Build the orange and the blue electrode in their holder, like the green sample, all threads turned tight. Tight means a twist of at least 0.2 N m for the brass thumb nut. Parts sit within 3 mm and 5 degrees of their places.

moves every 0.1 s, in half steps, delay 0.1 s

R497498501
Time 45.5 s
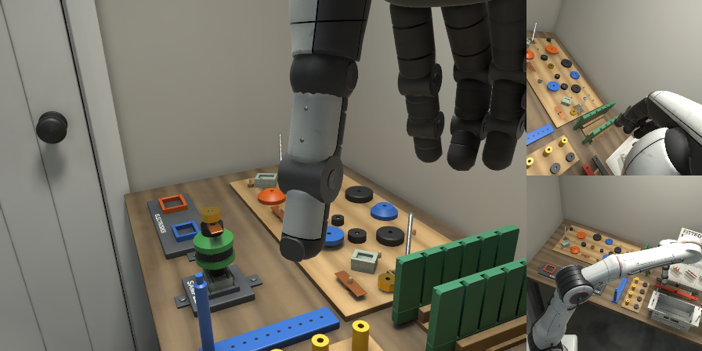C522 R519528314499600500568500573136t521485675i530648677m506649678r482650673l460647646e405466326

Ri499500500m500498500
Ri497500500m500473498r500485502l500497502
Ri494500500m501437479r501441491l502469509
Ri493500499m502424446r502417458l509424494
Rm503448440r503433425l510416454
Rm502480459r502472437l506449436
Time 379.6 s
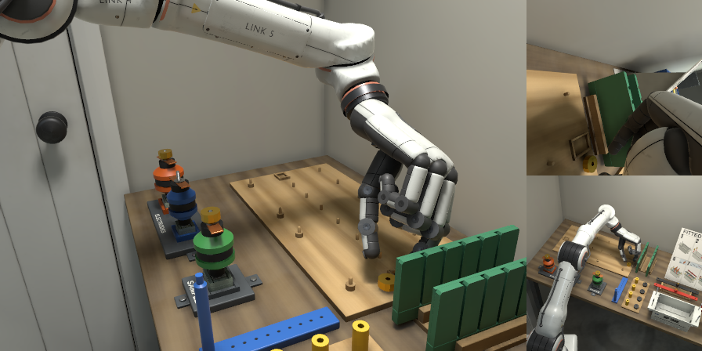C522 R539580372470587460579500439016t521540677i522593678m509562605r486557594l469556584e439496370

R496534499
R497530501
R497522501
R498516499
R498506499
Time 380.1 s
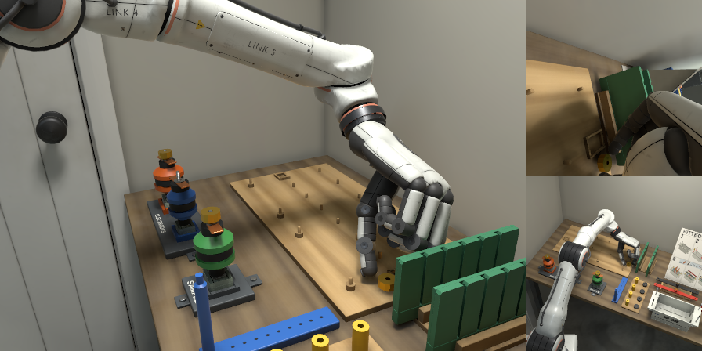C522 R538588372469586460579500439016t521540677i522593678m509562605r486557594l469556584e440498371

hold
hold
R499500497t500505500i500494500
R499502497
Rt501506500i500498500
Rt502506500i500499499
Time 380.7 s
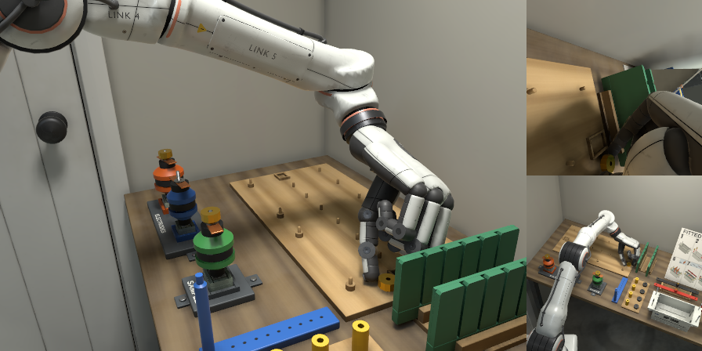C522 R539589372469587460579500439012t520543677i522590679m509562605r486557594l469556584e440498371

Rt502506500
Rt502507499i500499499
Rt502507499
Rt502505499i501494499r500500499
Rt502507498i501489498m500500496r500501496l501500498
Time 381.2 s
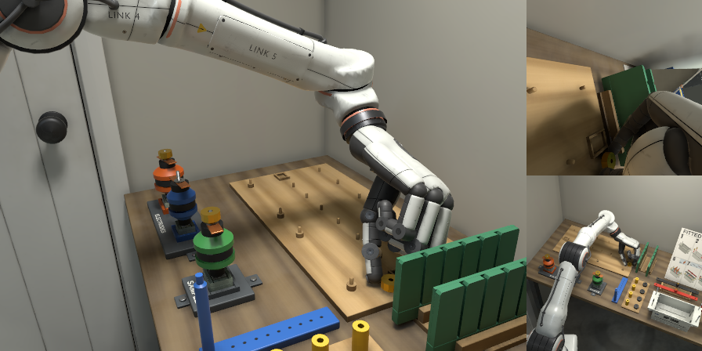C522 R538589372469587461579500439008t519548677i522592679m509562605r486557594l469556584e441498371

Rt503510497i502486497m500499495r500500496l501501496
Rm500500495r500500496
Rm500500495r499500496l501501496
Rm500500496r499500496l501501497
Rm500500496r500501496l501501497
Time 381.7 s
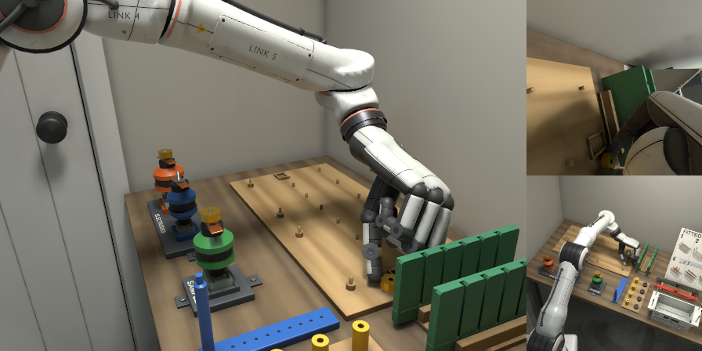C522 R539589372469587460579500439006t520548677i522590679m509562598r486557588l470557579e441498371

Rm500500496r500501496l500501497
Rm500500496r500501496l500501497
R497492498m500500496r500501496l500501497
R497484498m500501496l500501497
R498470499t501509497i501491497m500501497r499502498
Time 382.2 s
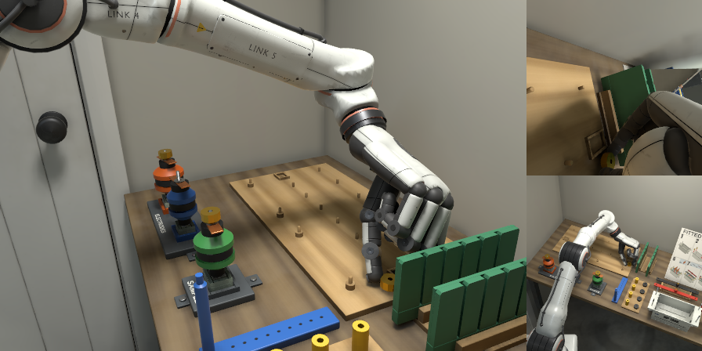C522 R538589372469587460579500439007t521548677i522589679m509562592r486559581l469559574e440498371

R494460501t501506498i501494498m500501498
R479454510500496500500t501505499i500495499m500500501r499501501l501499501
R458452520500492500500i500495499m500500503r500500502l501499502
R435454534500484500500m500499504r500500503l501499503
R417462543500478500500
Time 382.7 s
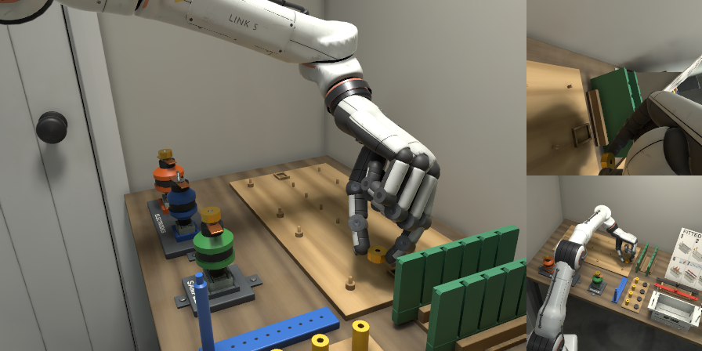C522 R532578375472587459582500443008t521547677i522590679m510563592r486560582l469558574e435491370

R408466545500478500500t500506498i501494498r500500501
R404466547499476502500t500507498i501492498
R406466546499476502500t500506498i501494498
R404464547499476502500
R406464546501478503500
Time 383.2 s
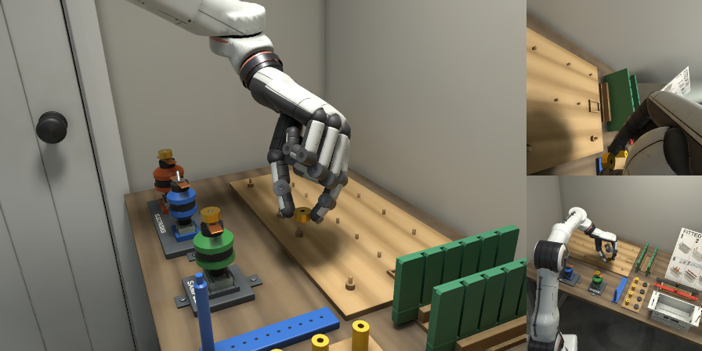C522 R508569387483587453593499464007t520547677i522589678m510562594r486560584l469558576e412473367

R406466546501478503500t501508498i500493498m500501499r500500499l500500499
R406466546501476503500t501509498i501492498m500501498r500501498l500500498
R406464546501476503500t501510498i501491498m500501497r500501497l500501498
R409466544501478503500t502511498i502490498r500501497l500501498
R415468542501480503500t502511497i502489497m500500498
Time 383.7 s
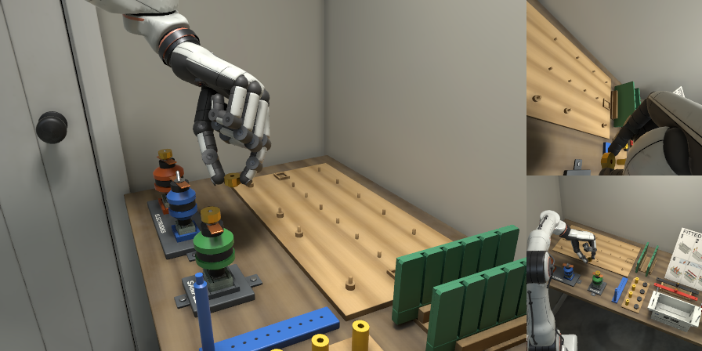C522 R483559400494586450599499487007t520548677i522589678m510564591r486560581l469559574e392464359

R425472537501482503500
R433474533501484503500i501489497r499501499l501500499
R445480526502488504500
R455486521502490504500
R469498515
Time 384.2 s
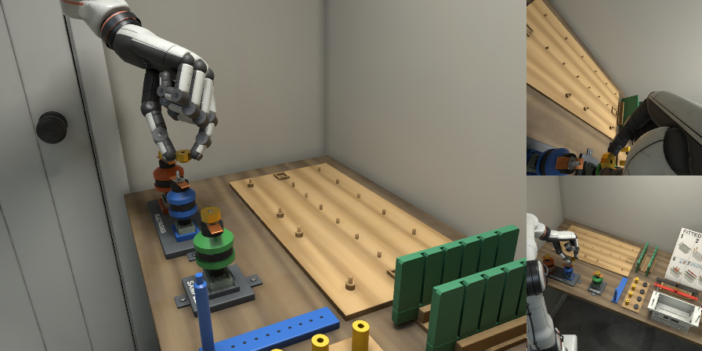C522 R465553409502587450600499503007t520548677i522589678m510563590r485561580l469559572e382461351

R482506510
R492506505t501509498i501491498m499501499
R498502499499500502500t501506499i501494499m499500500l500500501
Rt501505499i501495499m500500502r500499502l501499502
Rm500499504r500499503l501499503
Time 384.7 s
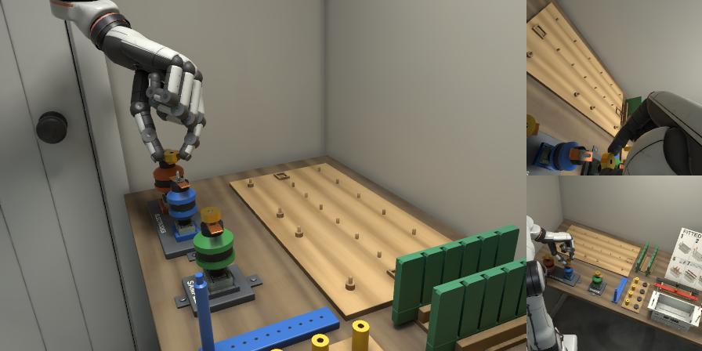C522 R461554411502586450600500505008t520547677i522589678m509564589r485561580l469559573e381461351

Rm500499504r500499503
Rr500499502l501499502
hold
R501500498
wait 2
R501498498
hold
R501504503
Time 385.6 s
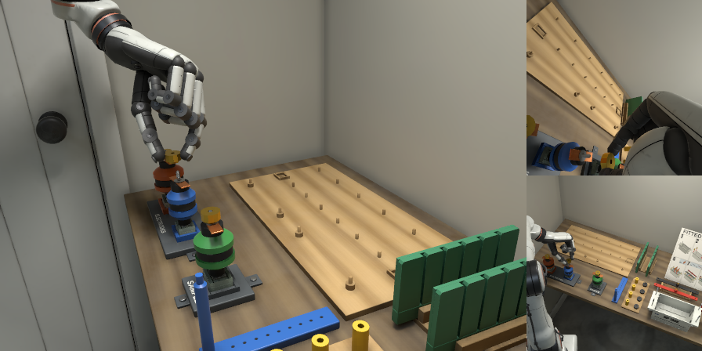C522 R461554411502586450600500504007t520547677i522590678m509562593r486559584l469557576e381461351

R501514513503500499500
R502520516
R501518510503500499500
R498512503
R498504499
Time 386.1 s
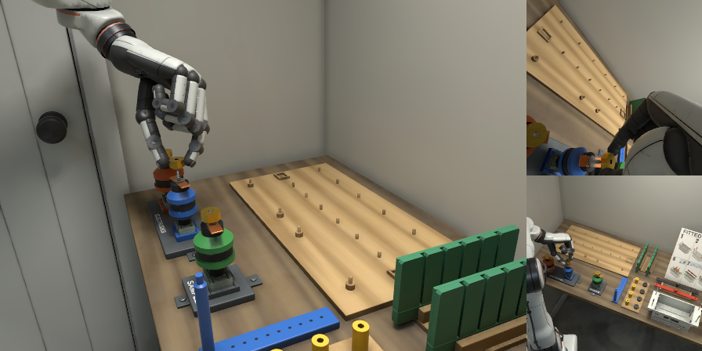C522 R462558414502587451600500504007t520547677i522590678m509562593r486559584l469557576e382462354

hold
hold
R501500498
R501504498
R499506497
R498506499
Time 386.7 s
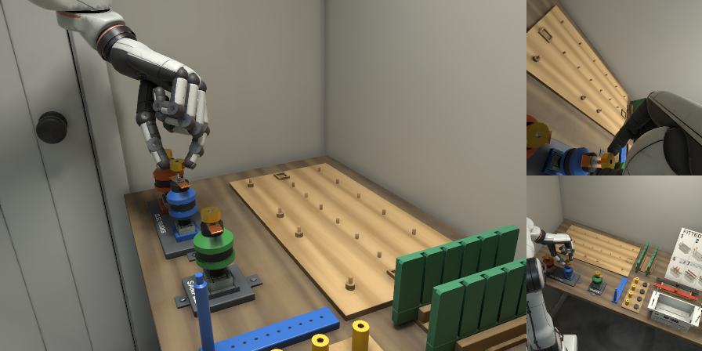C522 R462559414502587451600500504007t520547677i522590678m509562593r486559584l469557576e383462354

R498506499
R499506497
R499504497
R501504498
R501506498
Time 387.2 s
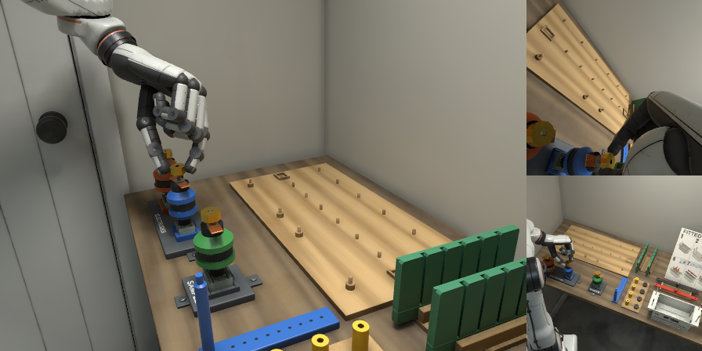C522 R462561414502587451600500504007t520547677i522590678m509562593r486559584l469557576e383462355

R499506497
R499506497
R500506500
hold
R499498497t501507498i500493498
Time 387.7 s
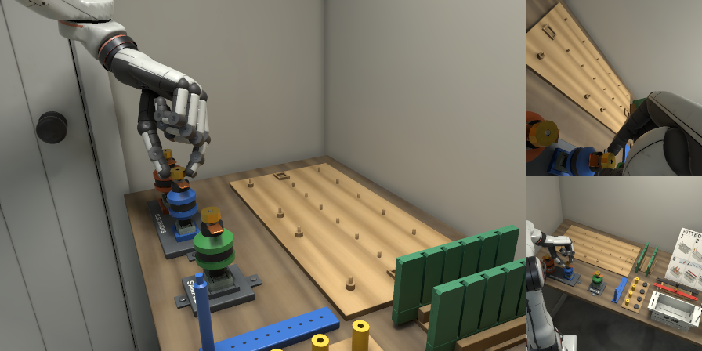C522 R462563414503587451600500504007t520547677i522590678m509562593r486559584l469557576e383462355

Rr500501499l501501499
Rm500501499
Rr500501498
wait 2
Rt501504499i501496499
Rt500501500i500499500r500500501
Rt500499500i500501500
Rt500498500i499502500
Rt500498500
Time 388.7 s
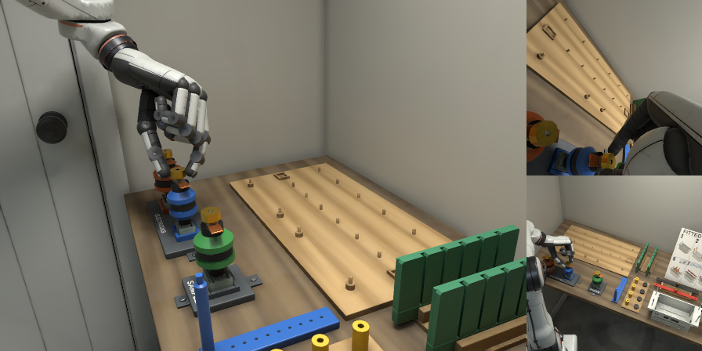C522 R462563414502587451600500504009t520546677i522590678m509563592r486560583l470558575e383462355

Rt500498500i500502500r500500499
Rt500497500i500501500m500499502r500499501l500499502
Rt501497500i500499500m500500503r500497504l501497504
Rm500500503r500498506l501497504
Rt501500500m500497506r500499506l501498504
R499498497506500499500m500497507r500500506
